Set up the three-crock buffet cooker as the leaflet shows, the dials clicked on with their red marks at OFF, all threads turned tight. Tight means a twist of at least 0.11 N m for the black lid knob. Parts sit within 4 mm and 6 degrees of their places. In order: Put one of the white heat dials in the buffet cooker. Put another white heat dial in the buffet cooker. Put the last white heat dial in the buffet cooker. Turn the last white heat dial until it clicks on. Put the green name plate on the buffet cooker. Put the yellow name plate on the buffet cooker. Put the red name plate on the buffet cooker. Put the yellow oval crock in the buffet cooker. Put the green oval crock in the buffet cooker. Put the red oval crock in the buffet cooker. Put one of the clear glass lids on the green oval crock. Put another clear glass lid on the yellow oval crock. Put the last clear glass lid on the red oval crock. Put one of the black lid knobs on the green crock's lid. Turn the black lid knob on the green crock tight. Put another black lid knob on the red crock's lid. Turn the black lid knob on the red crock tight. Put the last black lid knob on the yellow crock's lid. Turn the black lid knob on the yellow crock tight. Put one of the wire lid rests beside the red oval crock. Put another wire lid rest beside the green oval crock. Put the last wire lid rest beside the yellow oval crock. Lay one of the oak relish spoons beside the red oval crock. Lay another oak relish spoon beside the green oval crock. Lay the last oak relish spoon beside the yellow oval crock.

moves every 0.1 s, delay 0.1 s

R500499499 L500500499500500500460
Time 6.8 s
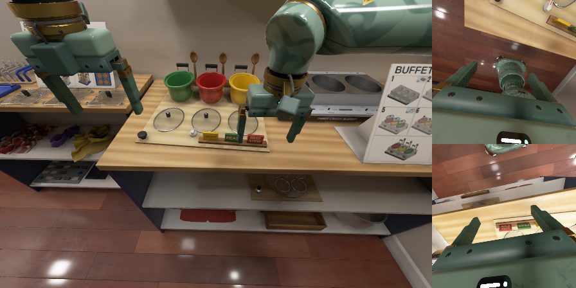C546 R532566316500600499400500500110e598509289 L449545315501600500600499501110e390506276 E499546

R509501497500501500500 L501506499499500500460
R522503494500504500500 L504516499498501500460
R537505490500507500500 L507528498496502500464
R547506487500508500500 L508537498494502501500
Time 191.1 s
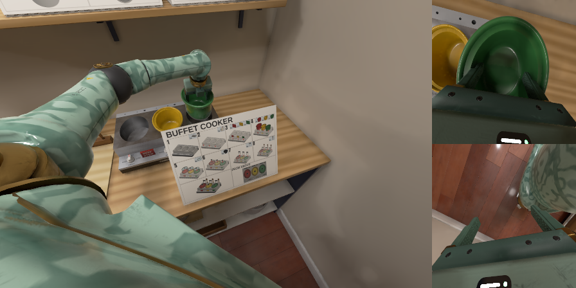C550 R577729199487597478414500551110e596605207 L481610410487593535595500533084e438550339 E530550

hold
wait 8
L500501500503500500500
L500504500506500500500
L500506498507500501500
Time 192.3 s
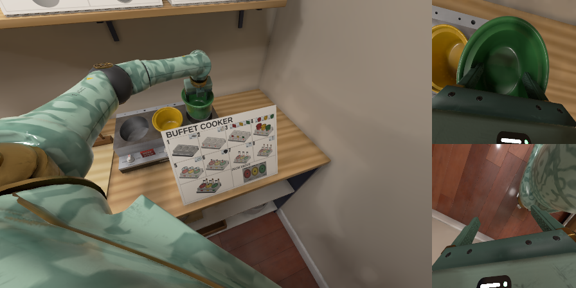C550 R577729199487597478414500551110e596605207 L481611410487592538595499533084e437551338 E530550

L500504497506500502500
L502504495
L502504495
L501505497498501499500
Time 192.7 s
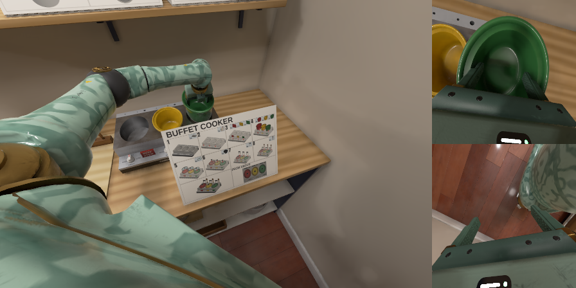C550 R577729199487597478414500551110e596605207 L481614409486589544594499533084e436552338 E530550

L500506500495500498500
L499506501494500498500
L499505501494500498500
hold
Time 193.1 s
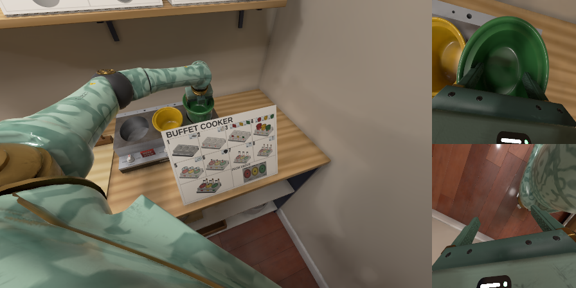C550 R577729199487597478414500551110e596605207 L481618410488592537595499532084e438554338 E530550

L500498500499500499500
hold
L500497499
hold
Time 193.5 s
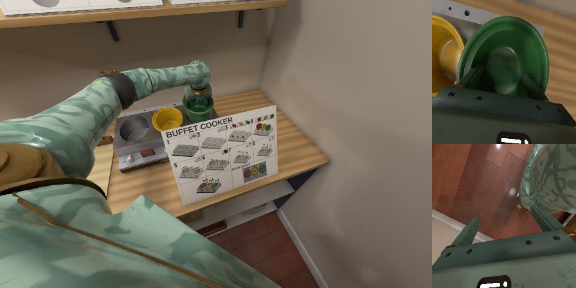C550 R577729199487597478414500551110e596605207 L481619410489593535595498532084e439554338 E530550

hold
L499505499
L500514499
L500520499
L500522499500500501500
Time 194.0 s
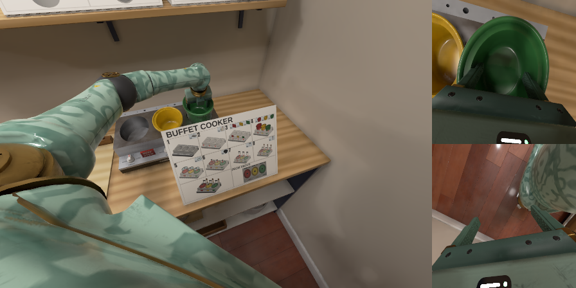C550 R577729199487597478414500551110e596605207 L481623410490593535595498532084e440557338 E530550

L500522499
L500521498e508507499
L500514499
L500507499
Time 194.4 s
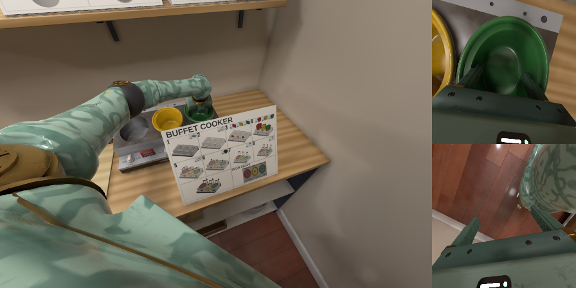C550 R577729199487597478414500551110e596605207 L481634410489593535595499533084e444561337 E530550

L500502498
L500501498
hold
hold
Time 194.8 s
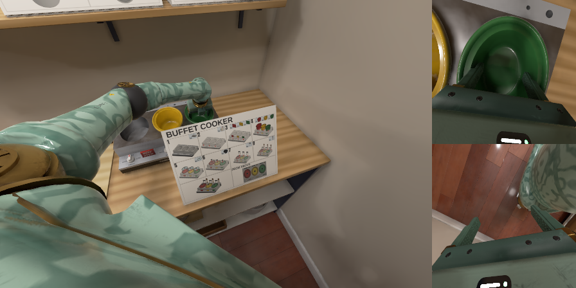C550 R577729199487597478414500551110e596605207 L481635410489593535595499533084e445561337 E530550

hold
hold
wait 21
L500500500501500500490
L500500500501500500490
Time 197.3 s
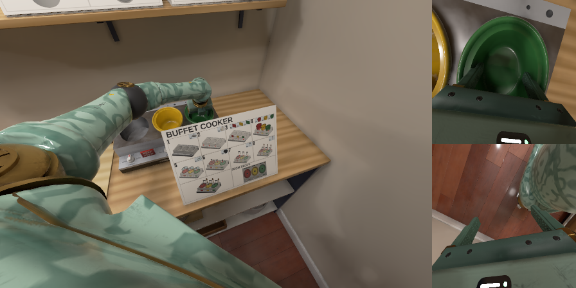C550 R577729199487597478414500551110e596605207 L481635410489593535595499533074e444561337 E530550

L500500500500500500484
hold
hold
hold
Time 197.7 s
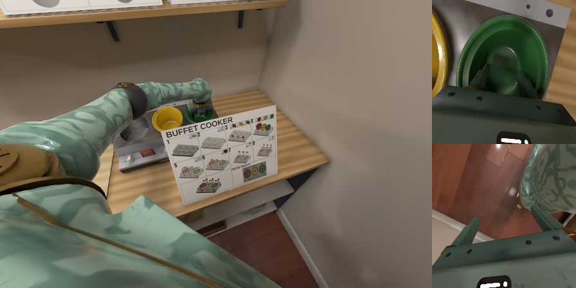C550 R577729199487597478414500551110e596605207 L481635410489593535595499533058e445561337 E530550

L500494499
L500483498
L499470497
L497460495500501500500
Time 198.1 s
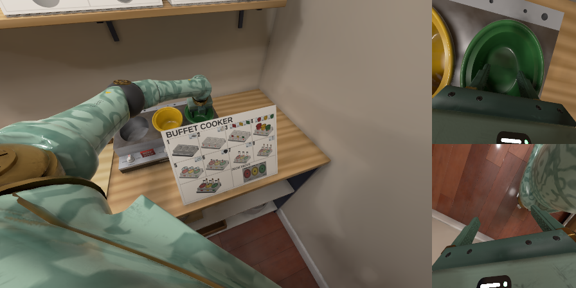C550 R577729199487597478414500551110e596605207 L481628410489593535595499532058e441558338 E530550

L488461491500504500500
L471472485500509500500
L458485481500512500500
L453493479499513500500
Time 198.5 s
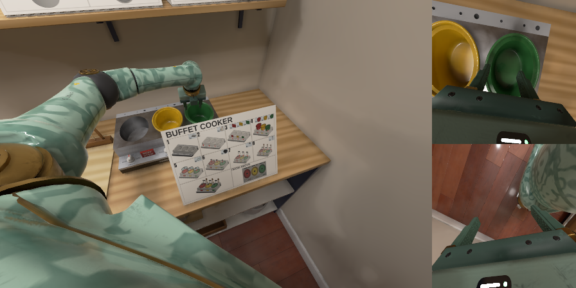C550 R577729199487597478414500551110e596605207 L470616404493592537598499521058e423552335 E530550

L458496480499513500500
L467498484499511500500
L477498489499507500500
L489499495499503500500
